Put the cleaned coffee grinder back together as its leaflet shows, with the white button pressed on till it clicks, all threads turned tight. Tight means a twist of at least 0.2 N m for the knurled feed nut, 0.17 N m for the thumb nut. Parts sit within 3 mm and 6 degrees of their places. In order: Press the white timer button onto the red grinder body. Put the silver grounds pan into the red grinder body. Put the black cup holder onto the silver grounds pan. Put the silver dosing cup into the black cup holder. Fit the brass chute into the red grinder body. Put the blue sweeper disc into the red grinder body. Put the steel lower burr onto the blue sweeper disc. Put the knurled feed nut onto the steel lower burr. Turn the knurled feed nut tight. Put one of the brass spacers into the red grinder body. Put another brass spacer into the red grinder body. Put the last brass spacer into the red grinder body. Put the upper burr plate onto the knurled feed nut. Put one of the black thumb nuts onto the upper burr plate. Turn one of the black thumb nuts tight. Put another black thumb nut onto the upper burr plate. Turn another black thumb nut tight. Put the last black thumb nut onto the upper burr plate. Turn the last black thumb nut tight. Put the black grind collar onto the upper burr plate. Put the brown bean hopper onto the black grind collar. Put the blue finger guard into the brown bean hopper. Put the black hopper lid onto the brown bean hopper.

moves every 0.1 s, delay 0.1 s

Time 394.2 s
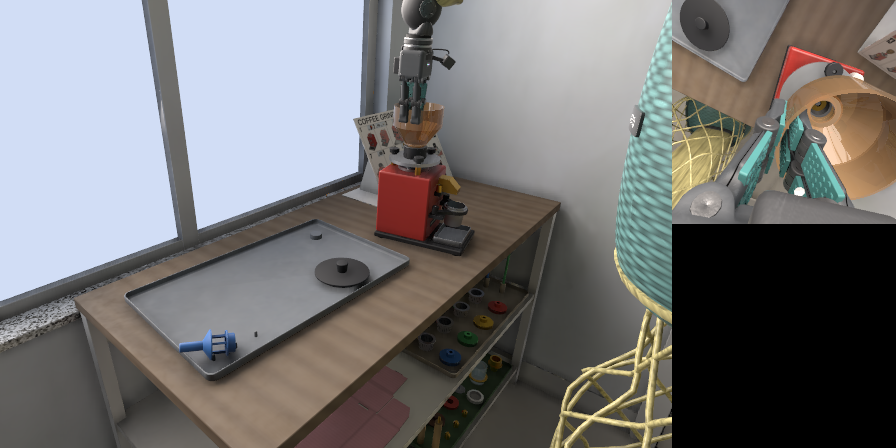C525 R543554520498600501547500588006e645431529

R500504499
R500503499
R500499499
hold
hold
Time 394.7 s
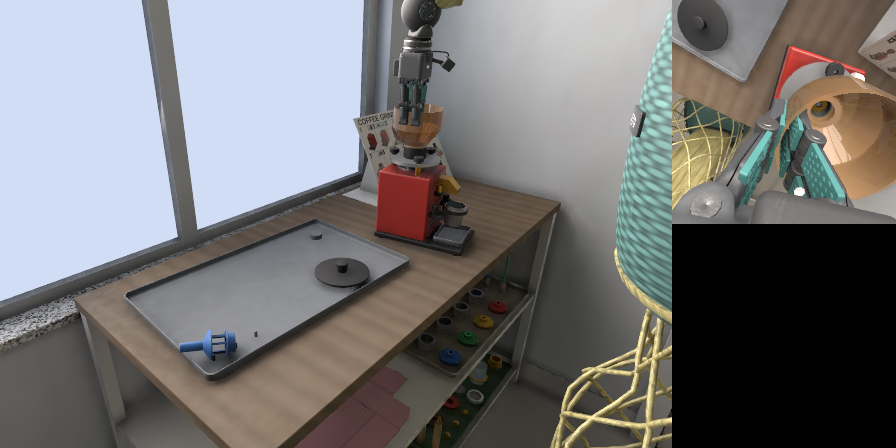C525 R543555520499600501547500588006e645431529

hold
hold
hold
R500500500500500499520
hold
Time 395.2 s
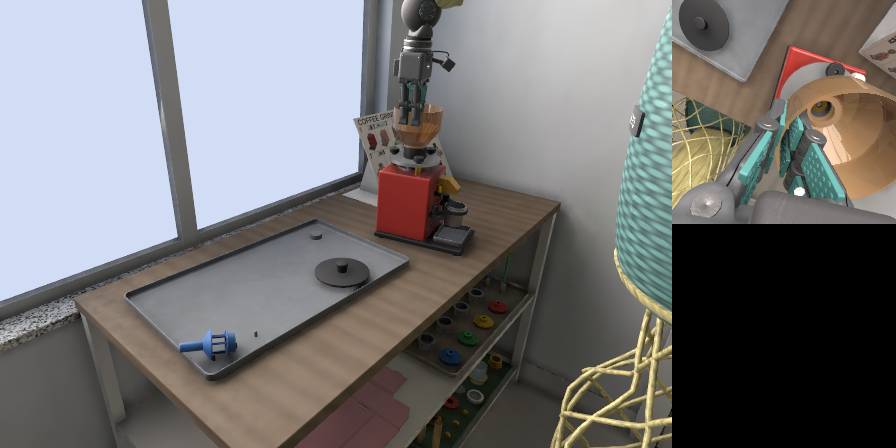C525 R543555520498600501547500588006e645431529

R500500499500500500500
R500499499
R500494499
R500484499
R496474495e507492494
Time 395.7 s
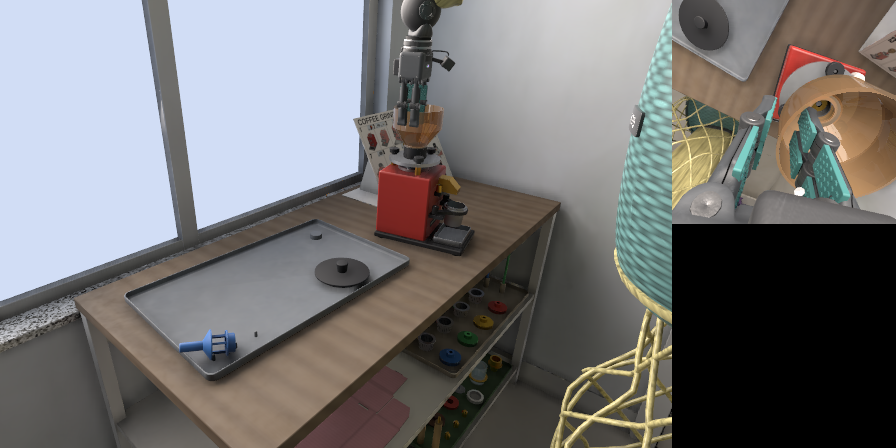C525 R544554520499600500548500588027e645430529

R487469485500498500500e497488492
R478474475500496499500e481484491
R469485467500495498500e464485491
R465499463499493498500
R465509463499492499500
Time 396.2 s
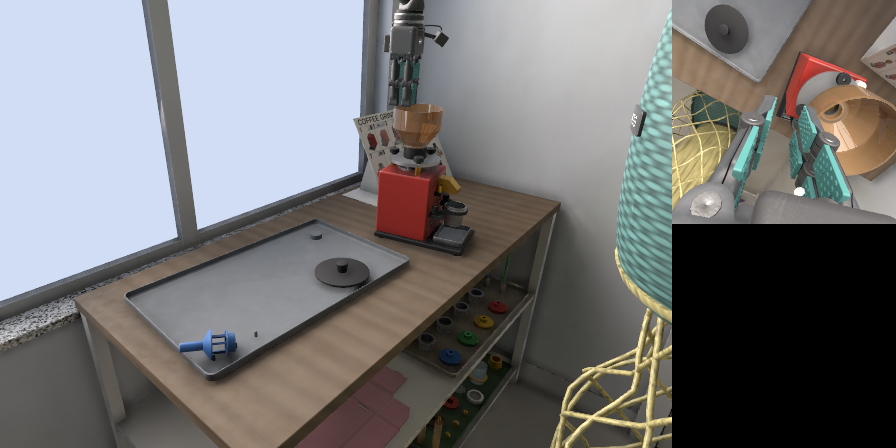C525 R537541513499600501544500590027e638423525

R466516464499493500500e449498492
R467520465499493500500e448503492
R468522465499493499500e448505490
R468523465499493499500e448507489
R468524466499493500500e449509488
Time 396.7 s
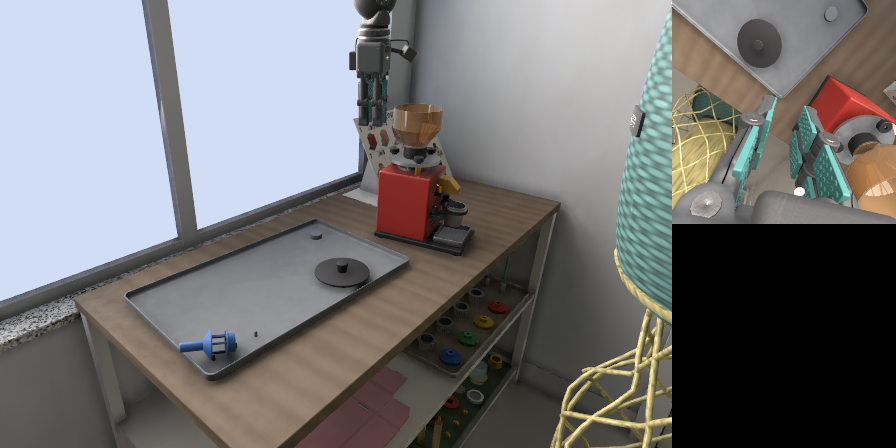C525 R516550491503600500530499595027e608422519

R468524466499493500500e450510486
R468523466500493500500e451513484
R468523466500493500500
R468524466499493500500
R468524466499493499500e455518482
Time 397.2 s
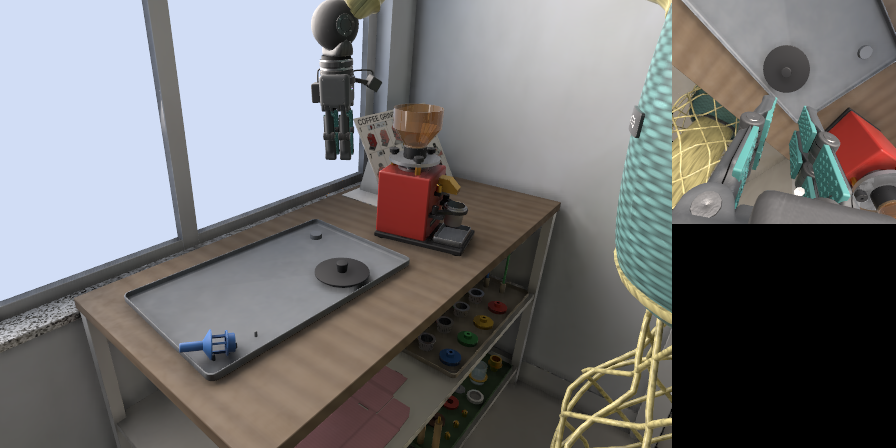C525 R500562473505600500518499598027e580428510

R468523467500493499500e456520481
R467524467500493500500e458521479
R467524466500493500500e460522477
R468523466500493500500e461523475
R468523466500493500500e463524475
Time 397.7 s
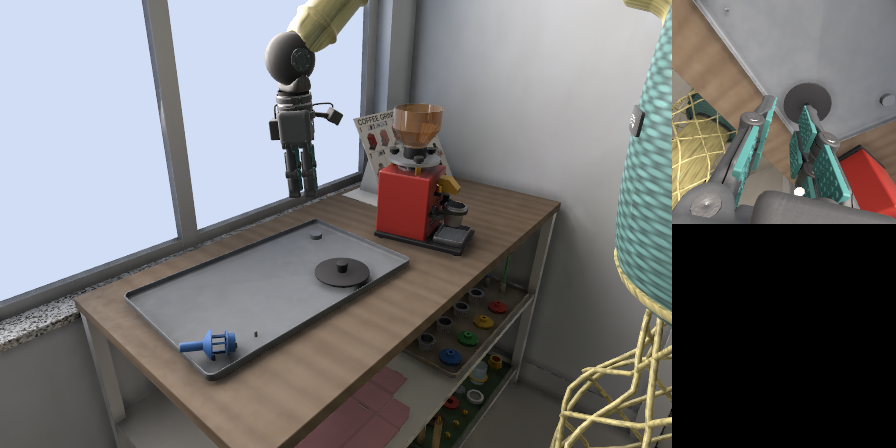C525 R481576453508600500503500600027e555439498

R468524467500493500500e465527475
R468524467500493499500
R468524467500493499500
R467523466500493500500e469530471
R468523467500493500500e472531472
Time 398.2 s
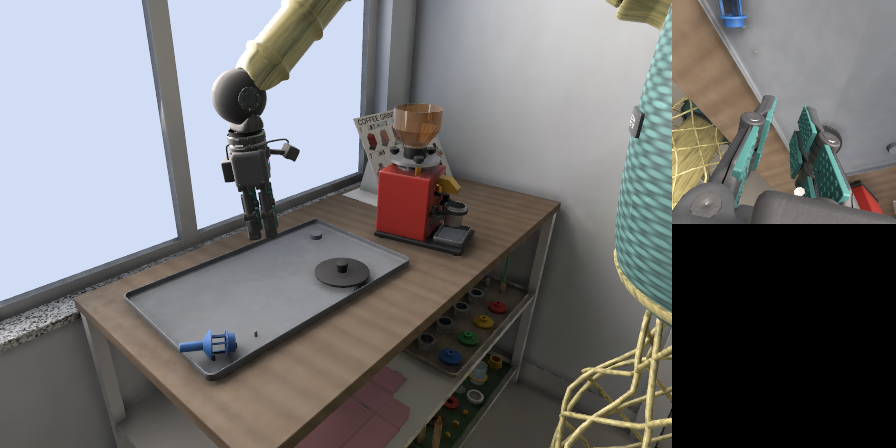C525 R464589434511599501490500599027e535454483

R468524468500493500500e473533470
R468524467500493500500e474534467
R467524467501493500500e476535465
R467524466501493500500e479536464
R468524466501493500500e480539462
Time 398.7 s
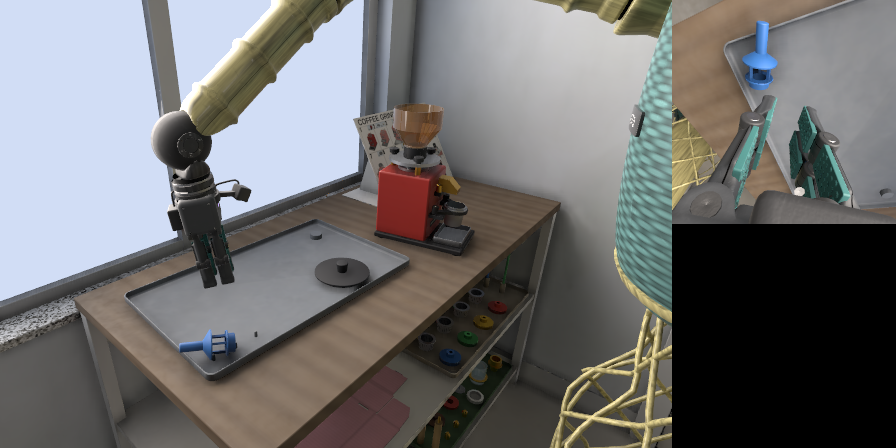C525 R446602415513599503477500597027e520473465

R468524468501493500500
R472523472500494500500
R481522482
R490518492
R497509499
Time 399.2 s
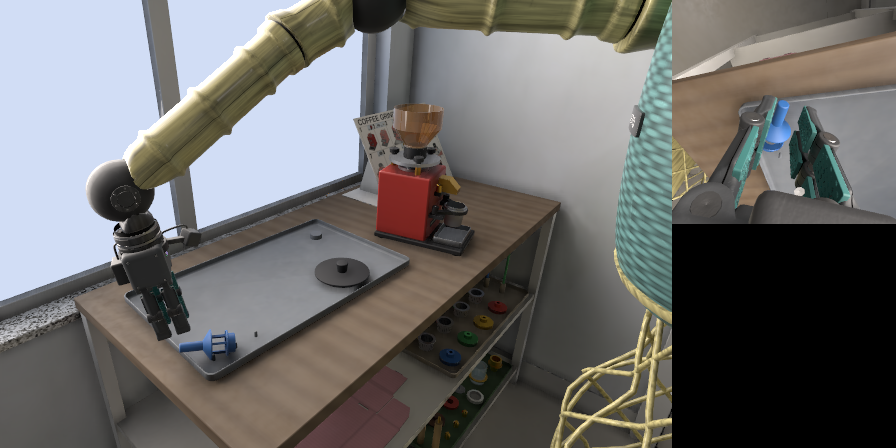C525 R431615399514599504466501594027e512493446

hold
R499499501
hold
hold
R500502501
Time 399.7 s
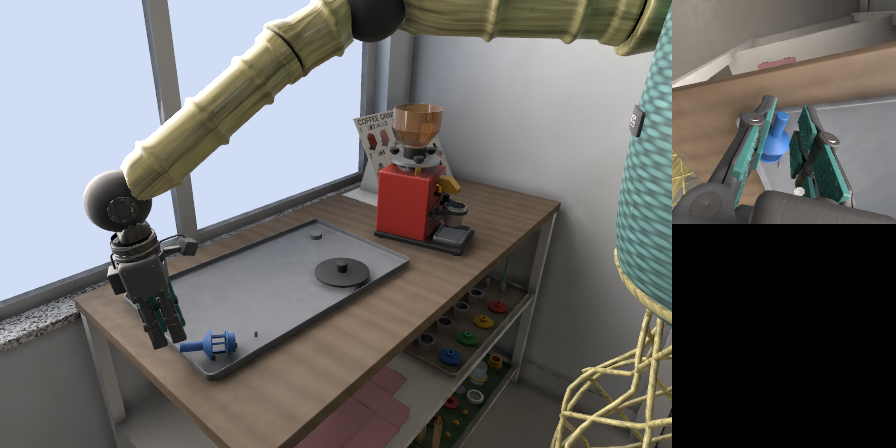C525 R430618398513599504466500594027e512495444

R501504501
R501505500
R501504500501501500500
R501504500
R501504500
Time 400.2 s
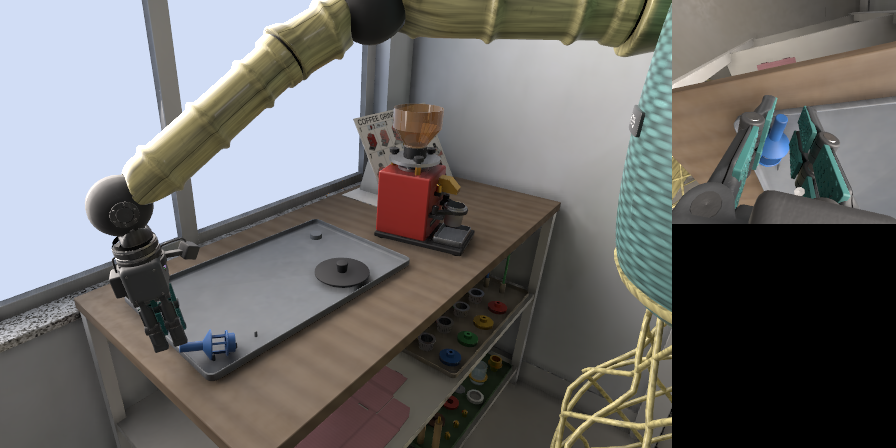C525 R430620398513599505467500594027e512496444

R501505501
R501505501
R501505500
R501505499
R501505500
